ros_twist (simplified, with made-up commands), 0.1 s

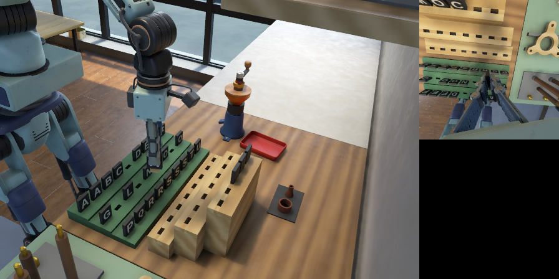R 531 -98 220, 0 0 -100, 36 -93 0, 8. Base. Camera 868 -622 714, -30 76 -58, 91 42 7

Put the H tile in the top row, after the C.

twist: {linear: {x: 0.187, y: 0.052, z: 0.081}, angular: {x: 0.00, y: 0.00, z: -2.01}}
gripper: {position: 0.000}
cmd_vel: {linear: {x: 0.000, y: 0.000}, angular: {z: 0.00}}
